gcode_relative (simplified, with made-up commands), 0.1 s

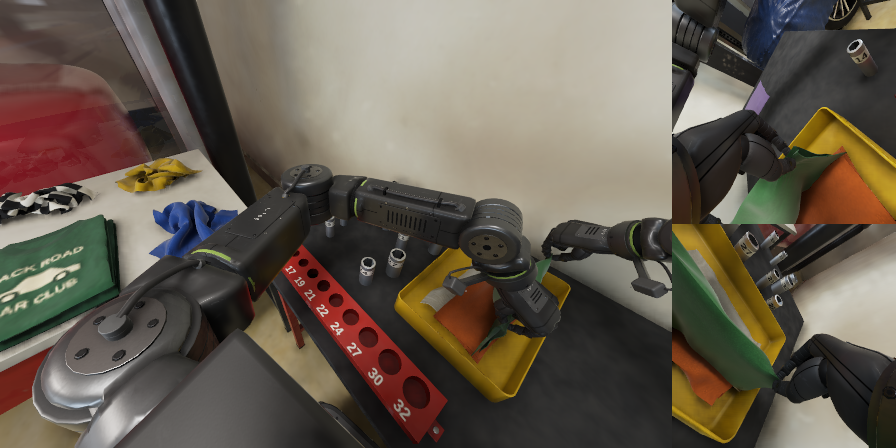R 643 -152 129, 33 -8 -94, 25 97 1, 0, tips 12 33 104, 14 46 105, 6 38 54, -9 36 48, -18 35 44. L 424 -97 125, 25 -6 -97, 25 97 0, 0, tips 12 -31 104, 14 -44 104, 6 -38 53, -9 -36 47, -18 -35 42. Base. Head 36 44. Camera 121 48 515, 58 43 -69, 59 -81 0

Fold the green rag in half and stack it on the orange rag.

T1 G91 G1 X0.1 Y0.7 Z-0.5
T2 G91 G1 X0.4 Y0.8 Z-0.9 A0.0 B0.0 C0.0 S0.3
